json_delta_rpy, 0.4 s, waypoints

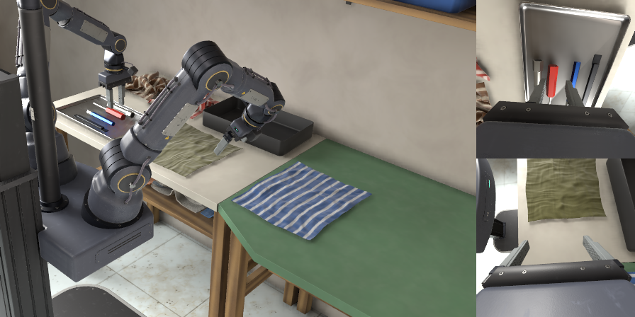R 446 -231 119, 0 54 -84, 100 0 0, 110. L 469 322 65, 0 0 -100, -100 0 0, 39. Base. Camera -753 -1172 919, 70 53 -49, 63 -77 7

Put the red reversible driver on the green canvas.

{"right": {"position": {"x": -0.8, "y": 0.3, "z": 0.6}, "rotation": {"roll": -0.1, "pitch": 0.0, "yaw": -0.1}}, "left": {"position": {"x": 5.0, "y": 27.6, "z": -23.8}, "rotation": {"roll": 0.0, "pitch": 0.0, "yaw": -0.5}, "grip": 0.33}, "base": {"forward": 0.0, "left": -0.3, "turn_left": 0.0}}
